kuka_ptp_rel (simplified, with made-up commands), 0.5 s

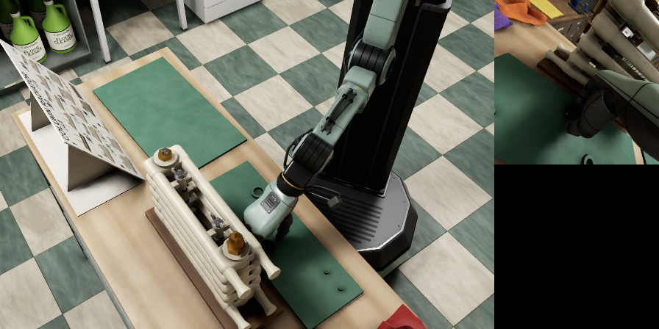R joints 7 11 87 -17 -65 28, 646 -108 33, -1 0 -100, 84 -54 -1, 31, tips 19 22 149, 20 90 150, 8 53 89, -14 48 80. Torso joints 792. Base. Camera 1227 77 1126, -56 -23 -79, -38 93 0

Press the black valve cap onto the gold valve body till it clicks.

PTP_REL {A1 0.02, A2 0.04, A3 -1.06, A4 -0.13, A5 0.97, A6 0.31}
GRIP(16.1)
SET_thumb({thumb_x 0.1, thumb_y 8.2, thumb_z 0.0})
SET_index({index_x 1.1, index_y -10.5, index_z 0.1})
